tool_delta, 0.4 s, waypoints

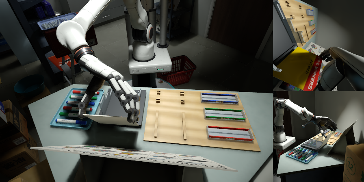R -124 422 337, -10 66 -74, 99 -3 -17, 136, tips 21 -19 172, 30 158 172, 6 154 174, -17 153 171, -40 150 144. Base. Camera 593, -5 69 72, 100 7 0

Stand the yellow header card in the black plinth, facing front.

R501501499t500504501i499492503m500500500l500500500 B500500500
